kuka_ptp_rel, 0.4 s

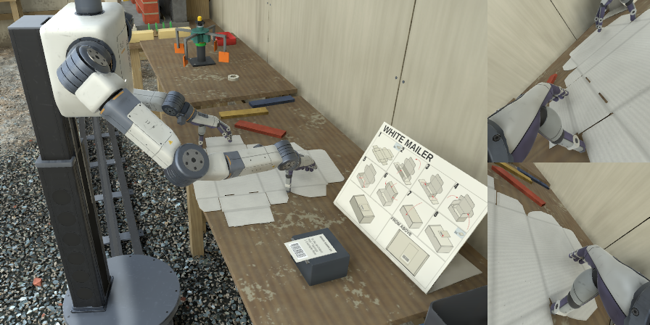R joints 44 16 -53 57 75 -38 -42, 658 -30 25, 12 19 -97, 56 80 22, 96, tips 17 -11 122, 21 106 124, 4 106 125, -13 107 122, -28 104 102. L joints -28 25 -13 126 -14 -49 39, 383 235 23, 23 2 -97, -97 -8 -23, 96, tips 14 11 122, 21 -106 124, 4 -106 125, -13 -107 122, -28 -104 102. Torso joints 762. Base. Camera 386 -1334 883, 6 85 -52, 100 -6 1

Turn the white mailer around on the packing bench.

R: PTP_REL {A1 0.61, A2 -0.72, A3 0.32, A4 -1.56, A5 0.67, A6 -0.23, A7 -1.16}
L: PTP_REL {A1 -0.02, A2 -0.49, A3 -0.33, A4 0.03, A5 -0.57, A6 -0.11, A7 -0.04}
L: SET_thumb({thumb_x -2.1, thumb_y -0.1, thumb_z 0.0})
